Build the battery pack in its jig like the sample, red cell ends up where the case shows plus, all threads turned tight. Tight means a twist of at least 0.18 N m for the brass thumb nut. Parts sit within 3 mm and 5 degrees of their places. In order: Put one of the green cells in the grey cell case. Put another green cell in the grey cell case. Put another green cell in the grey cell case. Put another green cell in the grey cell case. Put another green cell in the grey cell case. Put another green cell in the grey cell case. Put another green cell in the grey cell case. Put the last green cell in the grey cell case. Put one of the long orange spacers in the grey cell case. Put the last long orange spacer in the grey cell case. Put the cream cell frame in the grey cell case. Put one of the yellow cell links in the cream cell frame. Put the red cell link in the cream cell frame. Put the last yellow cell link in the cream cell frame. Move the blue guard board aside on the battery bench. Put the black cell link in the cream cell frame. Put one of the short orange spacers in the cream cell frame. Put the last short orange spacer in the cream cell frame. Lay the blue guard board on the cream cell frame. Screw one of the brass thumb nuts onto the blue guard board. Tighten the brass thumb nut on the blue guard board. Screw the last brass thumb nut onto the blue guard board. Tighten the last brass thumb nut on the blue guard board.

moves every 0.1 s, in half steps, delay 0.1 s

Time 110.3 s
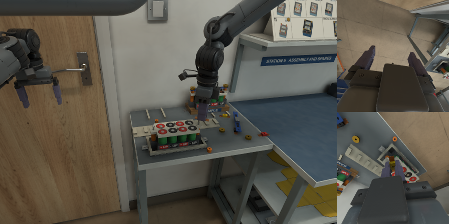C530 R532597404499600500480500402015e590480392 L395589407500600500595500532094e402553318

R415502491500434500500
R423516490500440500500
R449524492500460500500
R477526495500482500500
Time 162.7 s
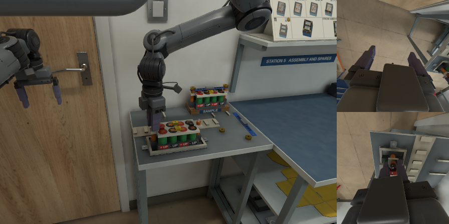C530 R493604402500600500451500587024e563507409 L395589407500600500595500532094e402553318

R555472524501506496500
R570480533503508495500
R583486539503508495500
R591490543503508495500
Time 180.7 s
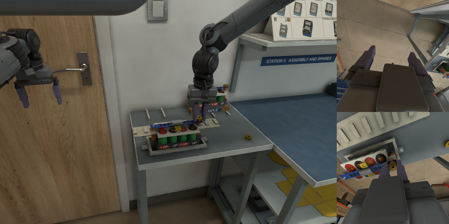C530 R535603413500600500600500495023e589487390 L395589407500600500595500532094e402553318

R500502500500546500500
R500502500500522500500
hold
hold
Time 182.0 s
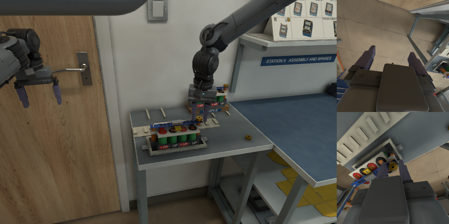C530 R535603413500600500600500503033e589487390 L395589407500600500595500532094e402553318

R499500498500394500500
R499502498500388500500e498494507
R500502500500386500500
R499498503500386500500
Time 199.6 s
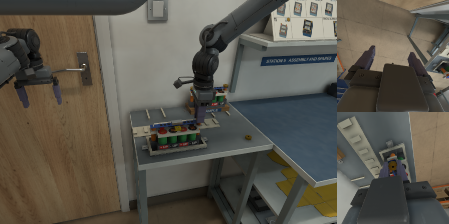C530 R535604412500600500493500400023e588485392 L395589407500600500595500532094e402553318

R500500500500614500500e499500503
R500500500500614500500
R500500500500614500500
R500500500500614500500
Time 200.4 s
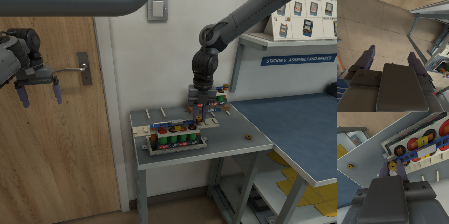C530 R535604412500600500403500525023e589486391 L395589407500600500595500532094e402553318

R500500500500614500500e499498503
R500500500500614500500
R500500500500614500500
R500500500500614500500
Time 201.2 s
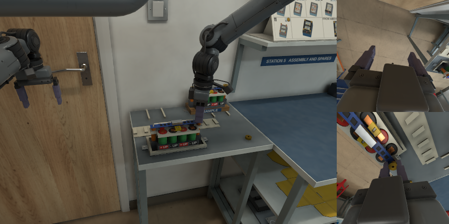C530 R535604412500600500543500590023e589487390 L395589407500600500595500532094e402553318

R500500500500614500500
R500500500500614500500e497498503
R500502500500610500500
R500502500500602500500
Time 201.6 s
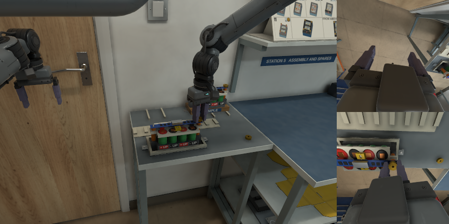C530 R535604412500600500597500525023e589487390 L395589407500600500595500532094e402552318

R500500500500578500500
R500500500500548500500
R500500500500524500500
hold
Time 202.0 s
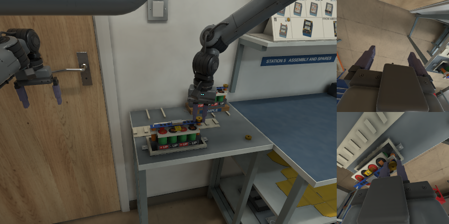C530 R535604412500600500597500475023e589487390 L395589407500600500595500532094e402553318

hold
R500500500500500500510
hold
hold
hold
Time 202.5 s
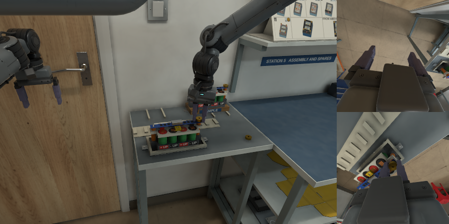C530 R535604412500600500596500473033e589487390 L395589407500600500595500532094e402553318

R500500500500496500500
R500500500500484500500
R500500500500468500500
R500500500500440500500
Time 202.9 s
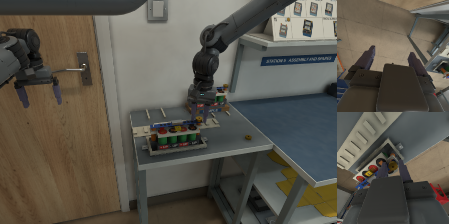C530 R535604412500600500598500482033e589487390 L395589407500600500595500532094e402553318

R500500500500414500500
R500500500500402500500
R500500500500394500500
R500498500500392500500
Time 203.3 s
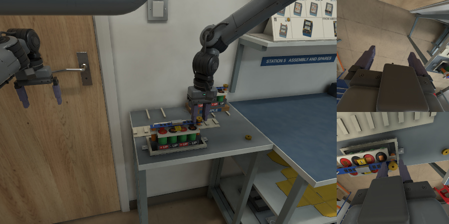C530 R535604412500600500589500546033e589487390 L395589407500600500595500532094e402553318

R500498500500392500500
R500500500500392500500e498494507
R500500500500392500500
R499500503500392500500
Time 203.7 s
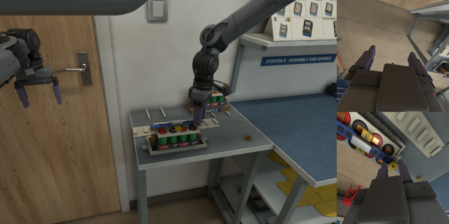C530 R535604412500600500525500597033e589486391 L395589407500600500595500532094e402553318

R500500500500392500500
R499500498500392500500
R502500499500392500500
R500500500500392500500
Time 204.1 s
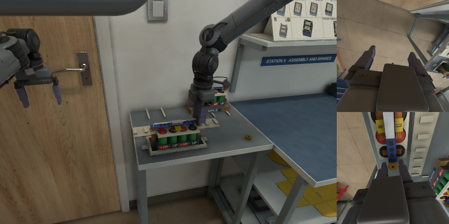C530 R535604412500600500446500584033e589486391 L395589407500600500595500532094e402553318

R500500500500392500500
R500500500500392500500e497496505
R500500500500392500500
R500500500501396502500
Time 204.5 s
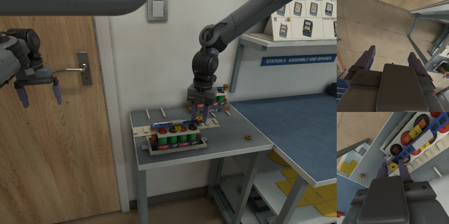C530 R535604412501600500401501516033e588486392 L395589407500600500595500532094e402553318

R500500500500406500500
R500500500500430500500
R498500501500456500467
R500500500500478500500
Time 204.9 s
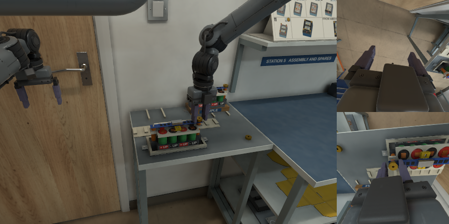C530 R535604412500600500410500456033e588485392 L395589407500600500595500532094e402553318

hold
hold
hold
hold
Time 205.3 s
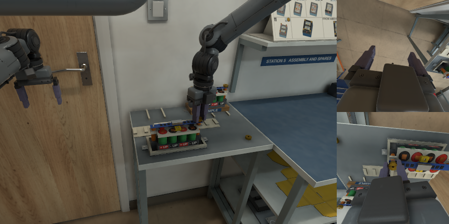C530 R535604412500600500413500450023e588485392 L395589407500600500595500532094e402553318

R500500500500504500500
R500500500500516500500
R500500500500534500500
R500500500500564500500
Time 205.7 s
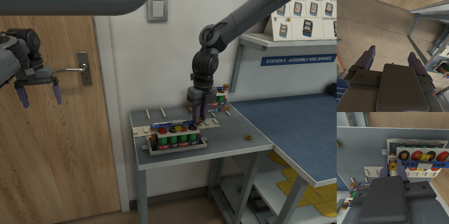C530 R535604412500600500407500463023e588486392 L395589407500600500595500532094e402553318

R500500500500590500500e499498503
R500500500500604500500
R500500500500610500500
R500500500500612500500
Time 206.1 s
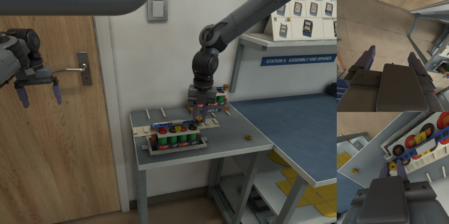C530 R535604412500600500407500537023e589486392 L395589407500600500595500532094e402553318

R500500500500612500500
R500500500500612500500
R500500500500612500500
R500500500500612500500
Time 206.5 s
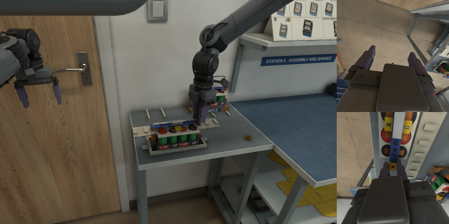C530 R535604412500600500467500595023e589486391 L395589407500600500595500532094e402553318

R500500500500612500500e499498503
R500500500500612500500
R500500500500612500500
R500500500500608500500
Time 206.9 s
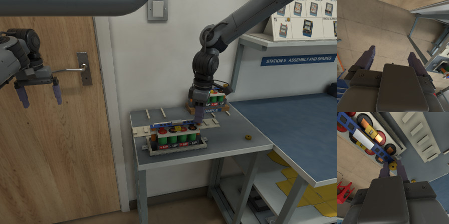C530 R535604412500600500551500586023e589486391 L395589407500600500595500532094e402553318

R500500500500600500500
R500500500500576500500
R500500500500548500500
R500500500500522500500
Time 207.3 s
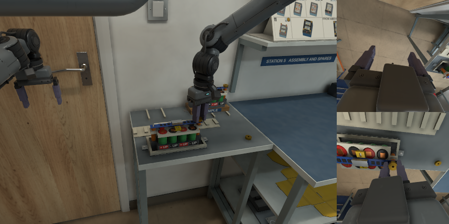C530 R535604412500600500590500544023e589487390 L395589407500600500595500532094e402553318

R500500500500506500500
hold
hold
R500500500500522500500
R500500500500542500500
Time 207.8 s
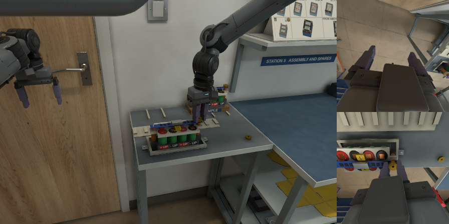C530 R535604412500600500592500540023e589487390 L395589407500600500595500532094e402553318

R500500500500548500500
R500500500500546500500
R500500500500530500500
hold
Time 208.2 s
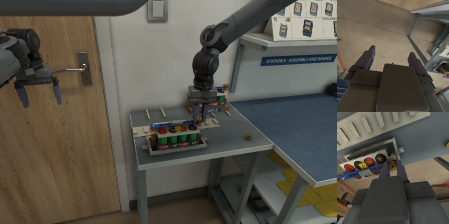C530 R535604412500600500600500507023e589487390 L395589407500600500595500532094e402553318

hold
R500500500500522500500
R500500500500544500500
R500500500500550500500
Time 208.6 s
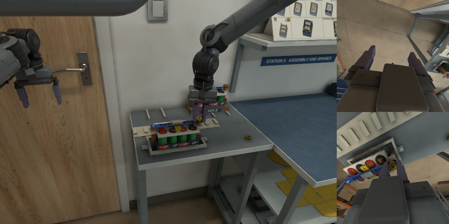C530 R535604412500600500600500494023e589487389 L395589407500600500595500532094e402553318

R500500500500548500500
R500500500500530500500
R500500500500512500500
hold
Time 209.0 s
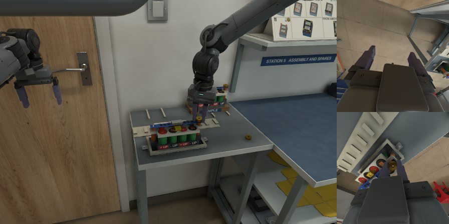C530 R535604412500600500595500468023e589488389 L395589407500600500595500532094e402553318

hold
R500500500500502500510
hold
hold
hold
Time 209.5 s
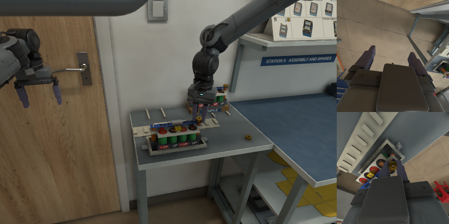C530 R535604412500600500595500467033e589488389 L395589407500600500595500532094e402553318

hold
hold
R501486502
R504474501500496500505
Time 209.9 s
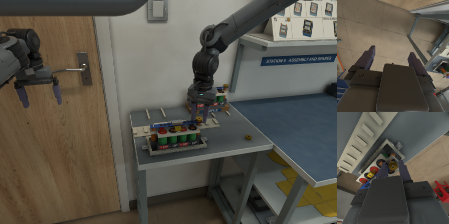C530 R535603412500600500594500467033e590487389 L395589407500600500595500532094e402553318

R518472502500482500500
R535478503500466500500
R554496505500446500500
R572516507500428500500
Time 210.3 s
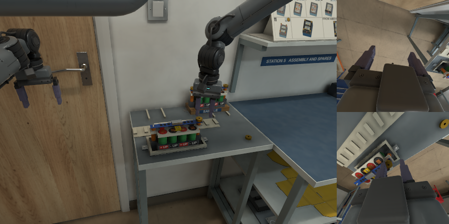C530 R543599413500600500600500492038e593481385 L395589407500600500595500532094e402553318

R583530508500416500500
R588534510500410500500
R591534512500408500500
R592536509500406500500
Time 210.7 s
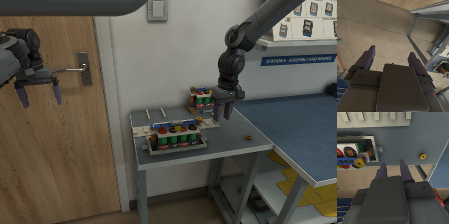C530 R562606416500600500583500556038e595478382 L395589407500600500595500532094e402553318

R591536507500406500500
R590534510502408499500
R585536509502412499500
R577536508500420500500
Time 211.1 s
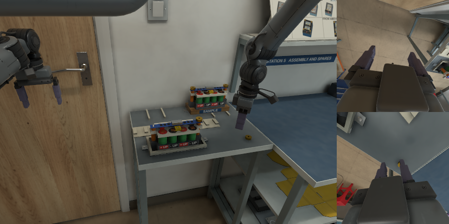C530 R582614417500600500527500596038e595480381 L395589407500600500595500532094e402553318

R551534506500446500500
R525530504502474499500e489520518
R506520500499490498500e491510516
Re497504503
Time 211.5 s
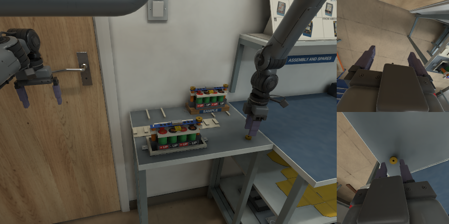C530 R589620419500600500501500600038e593484384 L395589406500600500595500532094e402553318

hold
hold
R500510500
R500520500
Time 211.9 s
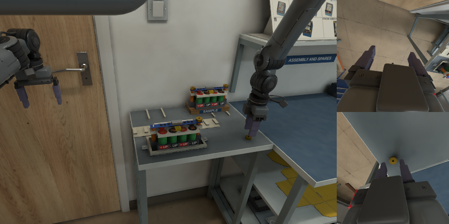C530 R589621418500600499501501600038e593485384 L395589407500600500595500532094e402552318

R499526498502500499500
R499528498
R502524499
R500518500
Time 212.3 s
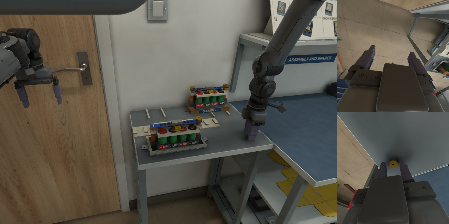C530 R589627418500600500501500600038e591489386 L395589407500600500595500532094e402553318

R500510500
hold
hold
R501500502500500500462
hold
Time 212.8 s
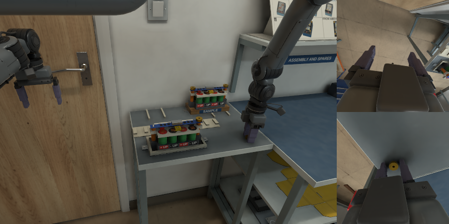C530 R590628418500600500501500600038e590490386 L395589407500600500595500532094e402553318

hold
hold
hold
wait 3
R492482496500492500500
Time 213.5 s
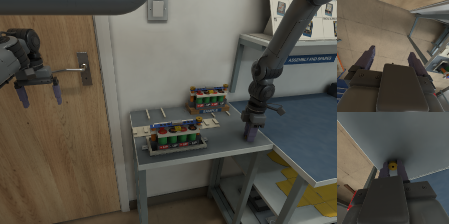C530 R590628418500600500501500600025e590490386 L395589407500600500595500532094e402553318

R480464490500480500500
R455458479500456500500
R428460467498430501500
R413460462498418501500
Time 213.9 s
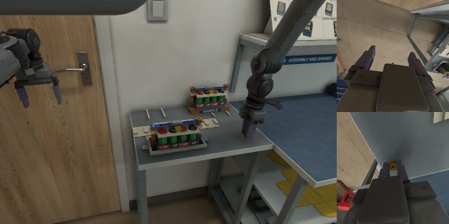C530 R582621415500600500475500597025e594483383 L395589407500600500595500532094e402553318

R413460460501416502500
R415460461501416502500
R413460462500414500500
R410462465498414501500
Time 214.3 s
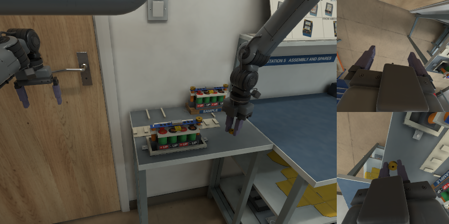C530 R563612406500600500422500562025e595478381 L395589407500600500595500532094e402553318

R410464471498414501500
R408468476500414500500
R405472482500412500500
R404474490500410500500e476532540
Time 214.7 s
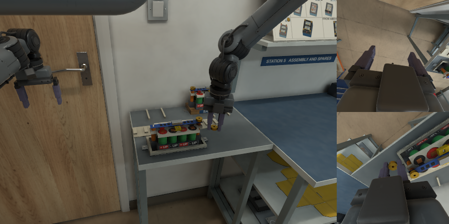C530 R542604400500600500400500499025e593482384 L395589407500600500595500532094e402553318

R403476495500412500500e463538553
R401478502500412500500
R400480504498410501500
R397482508498410501500
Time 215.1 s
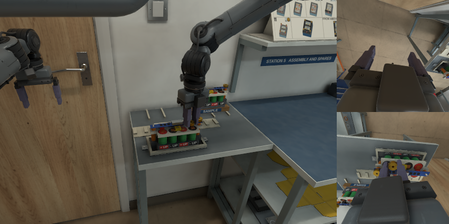C530 R520599399500600500424500435025e583491397 L395589407500600500595500532094e402553318

R399484509500410500500
R403486507500414500500
R413490506500424500500
R442504505500450500500
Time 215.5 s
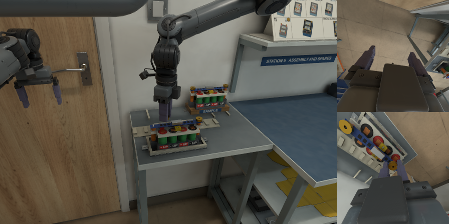C530 R498595401500600500481500402025e565500411 L395589407500600500595500532094e402553318

R473516503500476500500
R494514500500492500500
hold
hold
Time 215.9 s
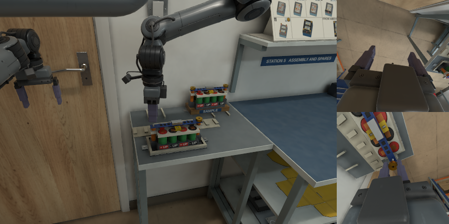C530 R493598401500600500499500400025e561502413 L395589407500600500595500532094e402553318

R500500500500500500500
R500502500
R500508500
R500514500
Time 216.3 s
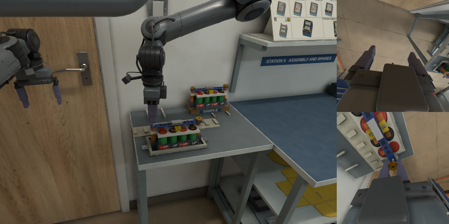C530 R493598401500600500499500400025e561503412 L395589407500600500595500532094e402553318

R500518500
R500518500
R500518500
R500516500
